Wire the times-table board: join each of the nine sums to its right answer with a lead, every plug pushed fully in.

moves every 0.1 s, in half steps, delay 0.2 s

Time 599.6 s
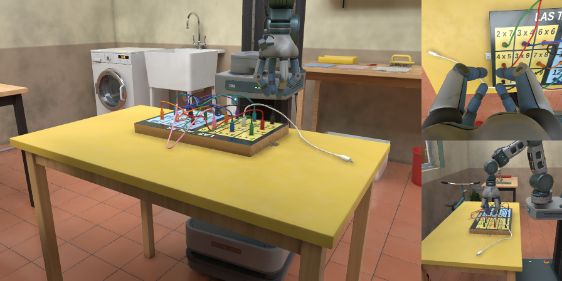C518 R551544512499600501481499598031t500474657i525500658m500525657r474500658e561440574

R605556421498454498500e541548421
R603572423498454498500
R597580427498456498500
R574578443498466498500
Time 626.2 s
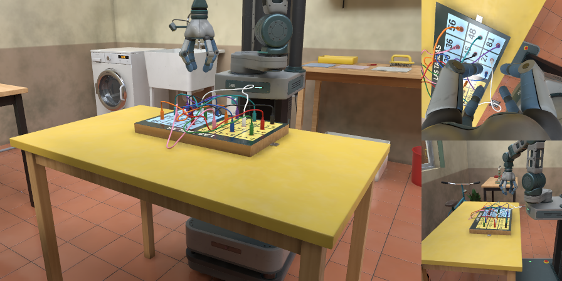C518 R491532578500600500584500555057t500462658i538500658m500538658r462500658e556437586

hold
hold
hold
hold
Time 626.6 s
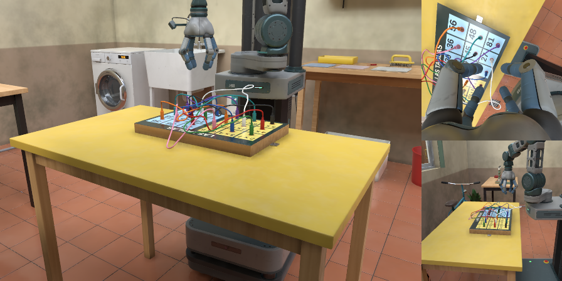C518 R490531578500600500584500555058t500461658i539500658m500538658r461500658e556437586

hold
hold
hold
hold
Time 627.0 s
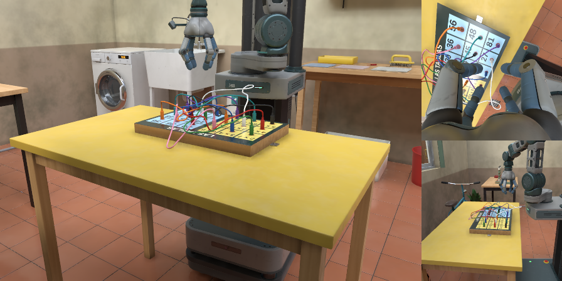C518 R490531579500600500584500555058t500461658i539500658m500539658r461500658e556437586

hold
hold
hold
hold
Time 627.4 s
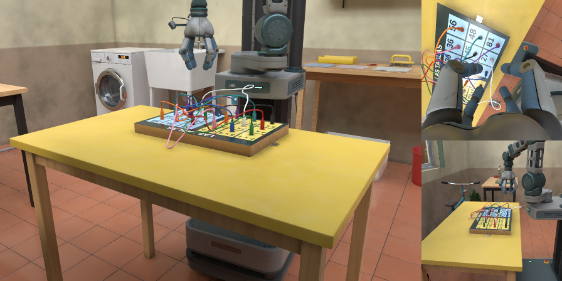C518 R490531579500600500584500555058t500461658i539500658m500539658r461500658e556437586

done
